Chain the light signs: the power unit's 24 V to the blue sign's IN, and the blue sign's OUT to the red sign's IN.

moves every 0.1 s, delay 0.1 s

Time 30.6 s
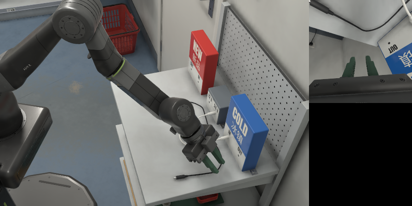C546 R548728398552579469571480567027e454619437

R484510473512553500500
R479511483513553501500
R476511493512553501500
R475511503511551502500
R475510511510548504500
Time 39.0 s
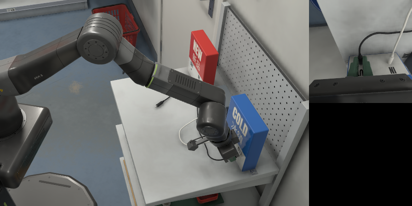C546 R563738420540591512473499596010e464635438

R509499503
R510499503
hold
hold
hold
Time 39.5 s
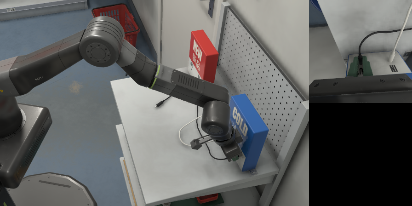C546 R564738421539591512473499596010e465637439

R502499501
R498499500
R497499499
hold
hold
R499498500499500500517
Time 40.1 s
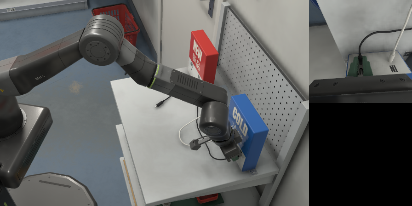C546 R564738421541591512473500596010e465636438

R500498500
hold
hold
hold
R499500501
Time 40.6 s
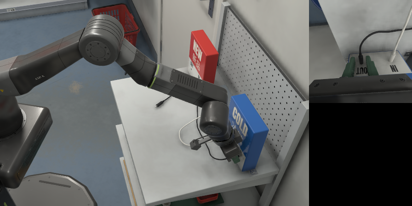C546 R564738420541591511473500596027e465636439

hold
hold
R499499501
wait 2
R490492501500500500513
R481484502500498500500
R474480508500490499500
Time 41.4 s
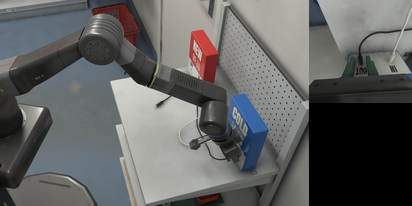C546 R562736421541591511473500596027e462631439

R472483515500481500500
R473486520500476500500
R475490522500473500500
R476493524500471500500
R477494525500469501500
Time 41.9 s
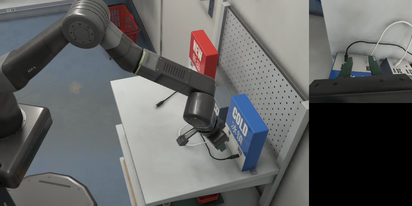C546 R548729430534590525439501579040e456621439

R478495526500469501500
R478497527500469500500
R479498528501469500500
R480498528501469501500
R480499527500469501500
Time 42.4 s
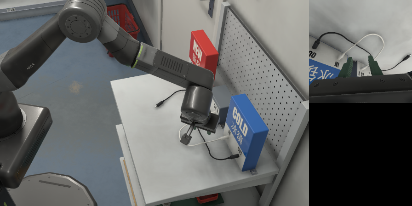C546 R537727444515591540406501533040e455620442

R480499527500468500500
R480500528500468500500
R481501528500469500500
R482502528500469500500
R482501527500468500500
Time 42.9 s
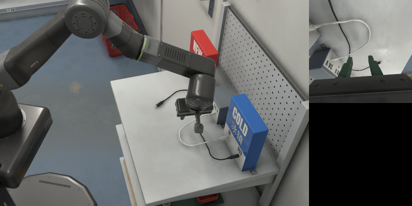C546 R527728458490591541403501476040e457622450

R482502527500468500500
R482503527500469500500
R483504526500469500500
R483503526500469500500
R483504525500468501500
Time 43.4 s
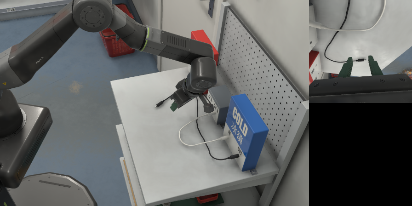C546 R518729472470591529433501426040e458625462

R484505524500468501500
R484506523500469500500
R484506522500469500500
R485506519500471500500
R488507516500474500500
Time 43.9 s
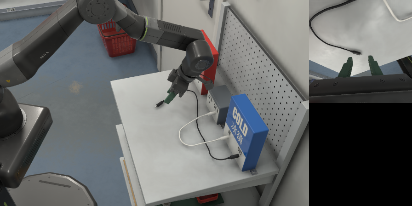C546 R510733485458591507485500401040e457628476

R490507511500480500500
R492507506500486500500
R495504502500493500500
hold
hold
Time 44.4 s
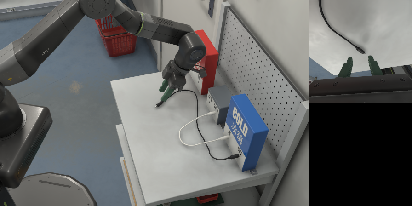C546 R507736489458591495512500401040e456629482

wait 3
R499498499
hold
R499499499
hold
hold
R497506499
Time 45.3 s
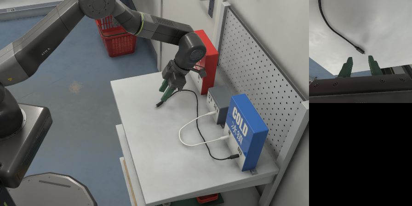C546 R507736489458591495512500401040e456629482

R495514499500499499500
R494521499
R495522499
R496518499
R498511499
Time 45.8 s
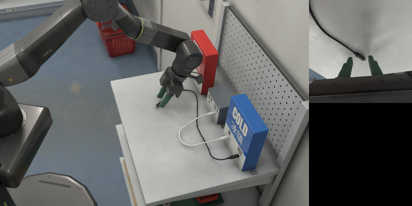C546 R505746488458591494513500401040e458633483

R499504500
hold
hold
R499499499500500500460
hold
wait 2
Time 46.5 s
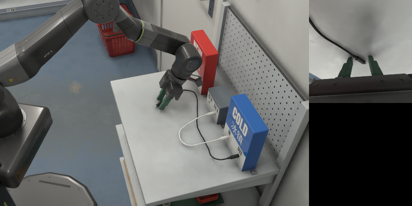C546 R505747488458591495513500401038e458634483

hold
hold
hold
hold
R500492500500502500500
R501484501500507499500
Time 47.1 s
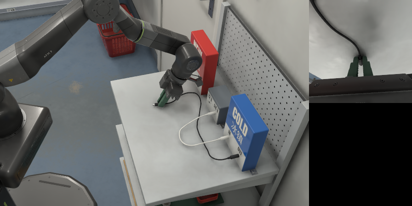C546 R505746488458591495512500401011e458633483

R502481502500517499500
R503483503500526500500
R505486505501530500500
R506488506501530500500
R505491505500530500500
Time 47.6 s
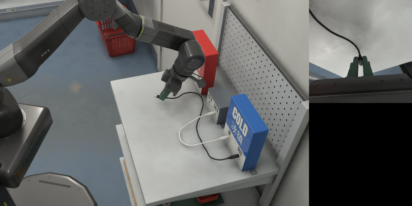C546 R507738490460591511473500404011e457628478

R505493505500530500500
R506494506500530500500
R506496506500531500500
R506496507500531500500
R506496507500530499500
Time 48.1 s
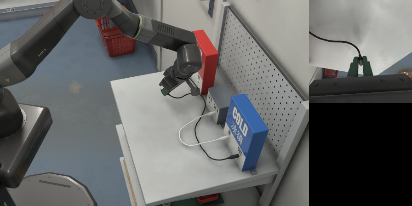C546 R511735494474591532422500437011e454622472

R506497506500530499500
R507498506500530500500
R507499506501530500500
R508499506501530500500
R507498506500530500500
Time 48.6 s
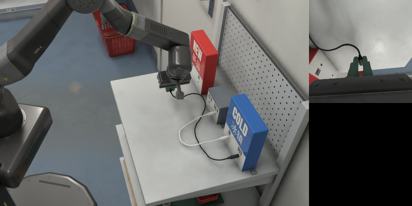C546 R515735498495591542401500488011e450616470

R507499507499530500500
R508500507500529499500
R508501507500529499500
R508500506500528500500
R508500506500527500500
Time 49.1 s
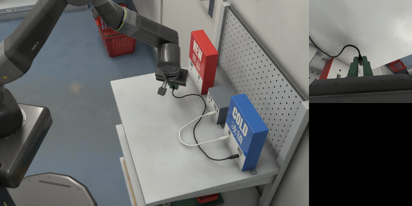C546 R520735501517591538409500541011e446613474

R508501506500526500500
R507501506500525500500
R507501506500523499500
R507501505500521499500
R507501504500520500500
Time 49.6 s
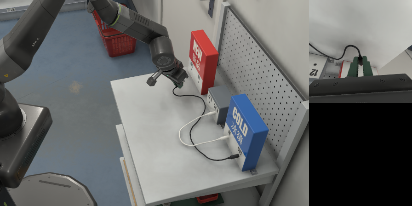C546 R524736504532591528435500576011e444613480

R507501503500519500500
R507502504500518500500
R508501504500517500500
R508501504500516500500
R508501503500515499500
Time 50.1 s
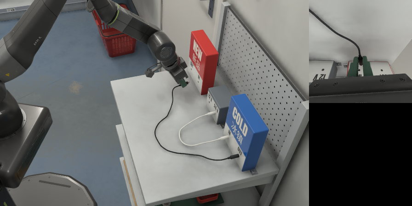C546 R529737507539591516462500593011e444616486

R508502503500511499500
R508502503500506500500
R505501502500503500500
R501499500
hold
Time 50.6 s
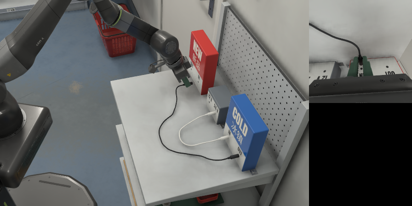C546 R532738508541591511473500596011e446618488

hold
R503499500
R507499501
R508499501
R507499501
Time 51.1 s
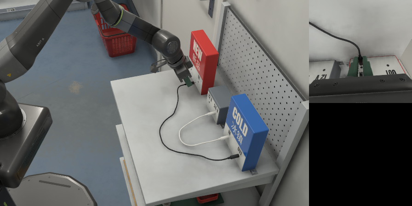C546 R534738508541591511473500596011e446619488

R507499502
R507499502
R507499502
R508499502
R510499502
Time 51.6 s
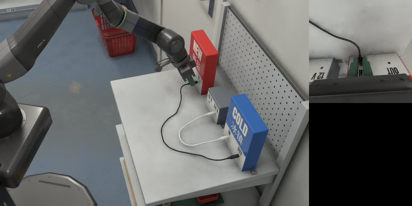C546 R537738509540591511473500596011e448622489

R511499503
R508499502
hold
hold
R502499500
R498499499
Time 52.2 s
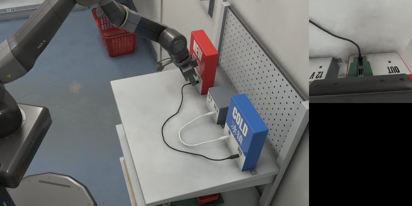C546 R538738510539592511473500596011e449623489

R497499499
hold
hold
R499498499500500500516
R500498499
hold
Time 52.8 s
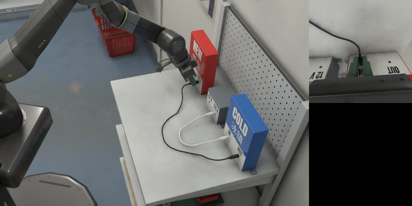C546 R538738510540591511473500596011e448622489

hold
hold
hold
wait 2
R492492498
R485484496500500500540
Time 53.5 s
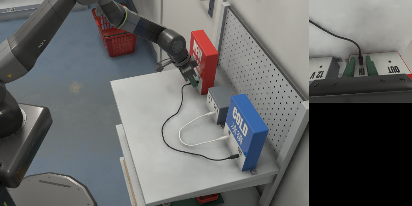C546 R538738509541591511473500596027e447621488

R477474493500500500540
R471469491500500500540
R468466491500500500540
R467466491500500500540
R467466490500500500540
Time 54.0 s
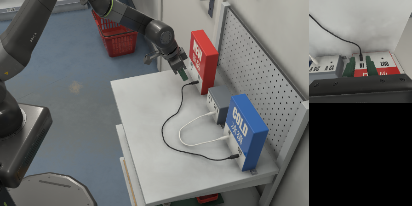C546 R525723506541591512473500596027e434605483

R469468490500500500540
R475475492500500501540
R482484495500500501540
R491492498500500500540
R497497500499500500540
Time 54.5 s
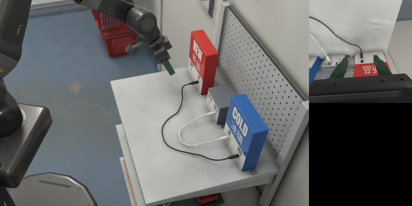C546 R512711502541591512473500596067e422595478

R499500500499500500540
R499500500500500500540
R499499499500500500526
R499499499
hold
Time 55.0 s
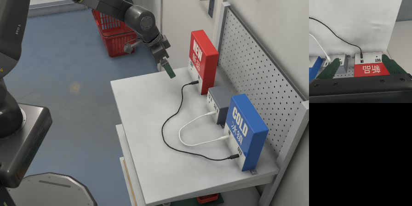C546 R512711502541591511473500596110e423595479

hold
R499499500
hold
hold
hold
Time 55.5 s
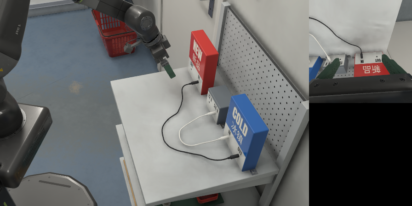C546 R512711502541591511473501596110e423595479

hold
hold
hold
hold
hold
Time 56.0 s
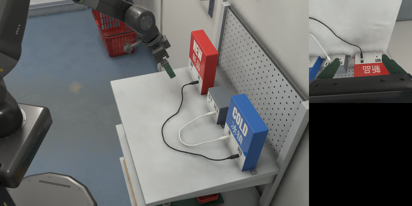C546 R512711502541591511473501596110e423595479

done
